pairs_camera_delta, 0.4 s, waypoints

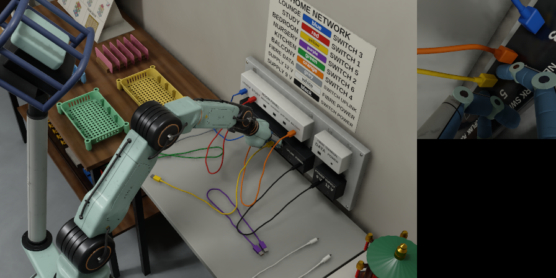R 205 15 1924, 47 34 81, 65 -76 -6, 35, tips 0 28 102, 22 10 145, -23 9 144. Base. Camera 1465, 1 -72 -70

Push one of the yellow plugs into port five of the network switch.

position x=+0 y=+0 z=+0 grip=-10 index index_x=-11 index_y=+1 index_z=+3 middle middle_x=+10 middle_y=+4 middle_z=+4 | base forward=+0 left=+0 turn_left=+0.0
